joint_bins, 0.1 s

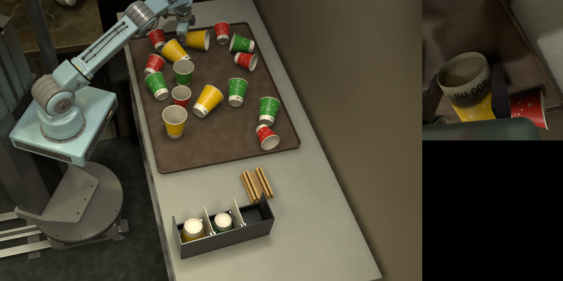R joints -57 67 29 57 -59 72 62, 338 636 859, 16 2 -99, -11 99 0, 61. Torso joints 524. Base. Camera 831 -904 2335, -12 56 -82, 96 29 5

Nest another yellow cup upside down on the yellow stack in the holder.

128 128 128 128 128 128 128 181 128 128 128 128
